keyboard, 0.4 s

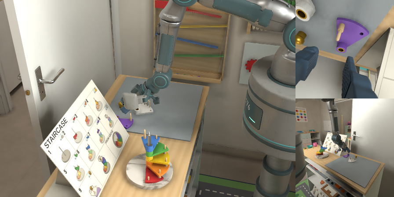R -107 953 1336, -64 75 16, -24 -1 -97, 46. Base. Camera 1044, 0 56 83, 100 1 0

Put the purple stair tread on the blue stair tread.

> a2 f1 w1
